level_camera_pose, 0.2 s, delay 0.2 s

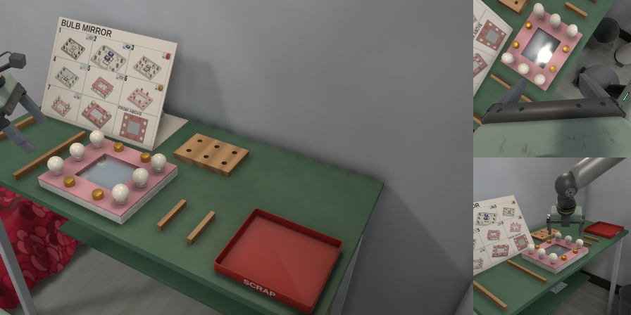R -422 521 805, 47 88 7, 15 0 -99, 110. Base. Camera 702, 2 58 81, 100 -3 0
R395630451547588507515500401110 B500500500

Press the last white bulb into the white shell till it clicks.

R394629451545589507515500401110
